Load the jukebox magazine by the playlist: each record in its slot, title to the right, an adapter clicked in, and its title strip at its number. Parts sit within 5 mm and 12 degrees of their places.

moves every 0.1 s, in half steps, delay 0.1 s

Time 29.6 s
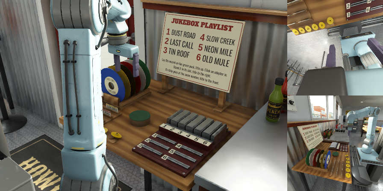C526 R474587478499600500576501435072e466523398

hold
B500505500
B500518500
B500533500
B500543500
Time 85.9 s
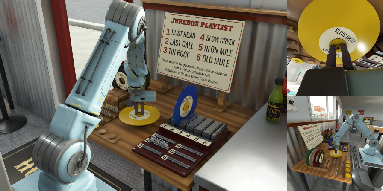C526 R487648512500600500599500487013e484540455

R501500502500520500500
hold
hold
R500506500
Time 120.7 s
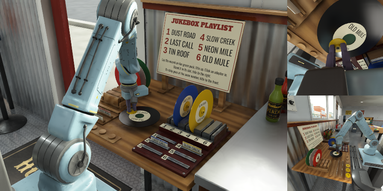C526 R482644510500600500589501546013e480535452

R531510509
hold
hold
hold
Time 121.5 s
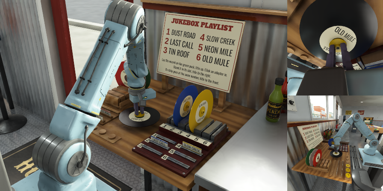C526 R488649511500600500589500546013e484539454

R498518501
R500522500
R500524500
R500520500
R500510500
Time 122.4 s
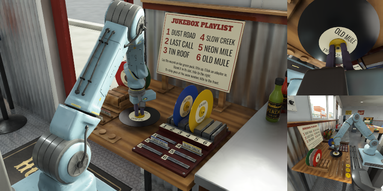C526 R487650511500600500591500541013e484540455

R500498504500560500500
R500498504500566500500
R502498504500564500500
R501498502499552498500
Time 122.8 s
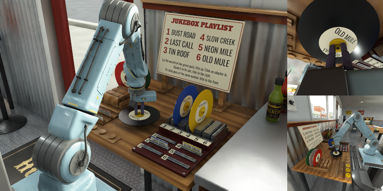C526 R487649512500600500600500499013e480539457

R498500501499538498500
R498500501500520500500
hold
hold
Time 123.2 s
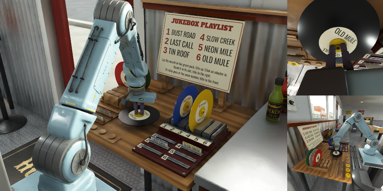C526 R487649512500600500595500470013e476538458

hold
R500500500500500500500
R500502500
R500508500
R500512500500500500511
R500508500
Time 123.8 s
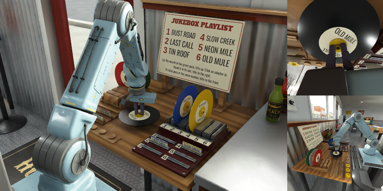C526 R487649512500600500595500470013e476539458

hold
R500502500
R500500500
R494486496501494493500
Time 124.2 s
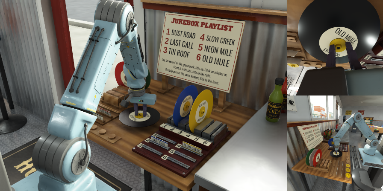C526 R487650512500600500595500470024e477539459

R486474494502486481500e461474488
R476480487502478468500e441472494
R471492483503470456500e422476501
R469498482503468456500e415482504
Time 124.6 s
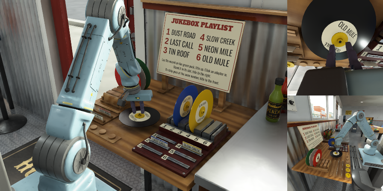C526 R485647511514599502597487479024e469535457

R470500484503470461500e418490505
R472500485503472461500e420494506
R472500485505472460500e415500509
R470500484505470460500e407506511
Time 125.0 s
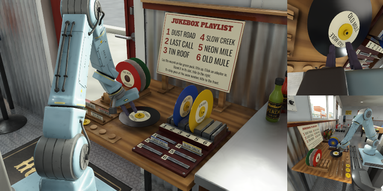C526 R478646507542590510590457500024e451532458

R467502483502470459500
R468502480502468454500
R466502481505466451500
R471510486505472462500
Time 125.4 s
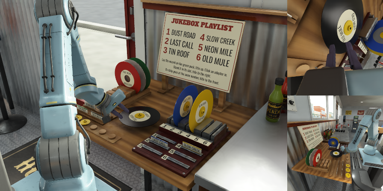C526 R471647502567569528566428520024e426536461

R479522490503480474500
R490520494502490486500
R495510498
R500502500
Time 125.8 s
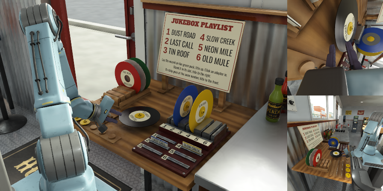C526 R467650500573557538550417525024e419542465

hold
hold
R511508504499500498500
R525518510
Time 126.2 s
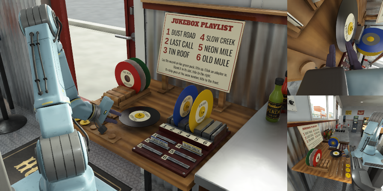C526 R467650500573556538550417525024e419543466

R529522513
R523516511
R514506506501500497500
R509498504502500495500
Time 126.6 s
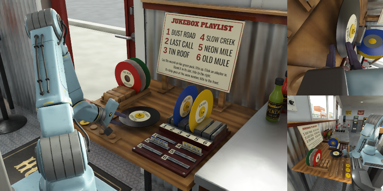C526 R472654502574556538550417526024e421547470

R504488503507500487500
R502478504512498479500
R501474502515498472500
R503474501516500470500
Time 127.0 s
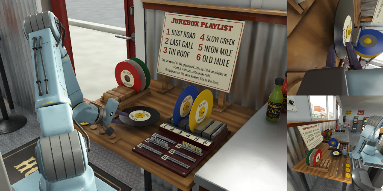C526 R473652503579547541541411522024e418549471

R503480501513500473500
R501482502513500476500
R501486502509500482500
R500494500504500491500
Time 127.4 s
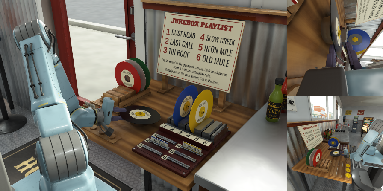C526 R474647504586525545522403511024e408556473

hold
R500502500500500500476
hold
hold
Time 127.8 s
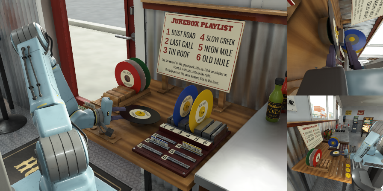C526 R474646504587521545518402509022e407558473

hold
hold
R500500500
hold
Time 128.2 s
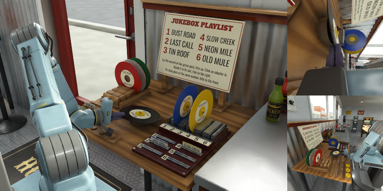C526 R474646504587520545518402509001e407558473

hold
R499474498499504507500
R496444497500510513500e520424450
R493424495504520527500e523398421
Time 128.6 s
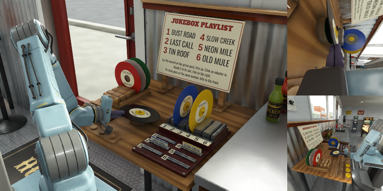C526 R474642503587524543522403509001e408555471

R486420494506528539500e543388407
R488416490505534547500e570388398
R495416489504536549500e587404401
R505414484506536553500e596418401
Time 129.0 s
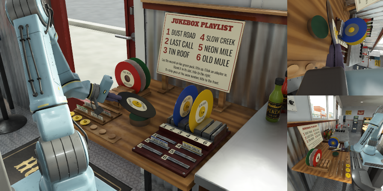C526 R471622501582552523555416495001e423527447

R519410475507538555500
R536412464507538555500
R552416456506538553500
R570422447505538551500
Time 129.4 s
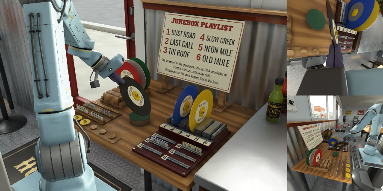C526 R476605495561579508578442475001e437516430

R579434443503534547500
R583444438503530543500
R586452435505526538500
R591460430503524534500
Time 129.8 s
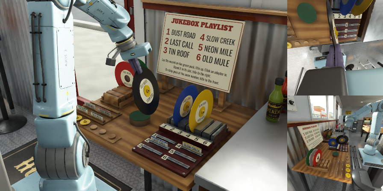C526 R494591483531595500584472454001e447512415

R592470430503520528500
R592478430501518524500
R597486425501514520500
R597492425501510515500
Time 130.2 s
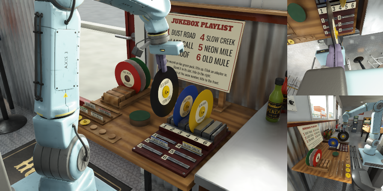C526 R514584467510599499580491441001e453512412

R597496425501510511500
R585498433500508509500
R569500446500506509500
R545500464
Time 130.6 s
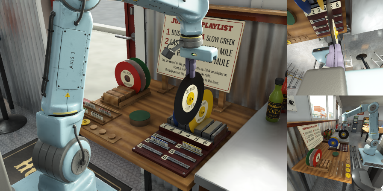C526 R536584451501600500576499435001e464514417

R519500484
R503498496500500500500
hold
hold
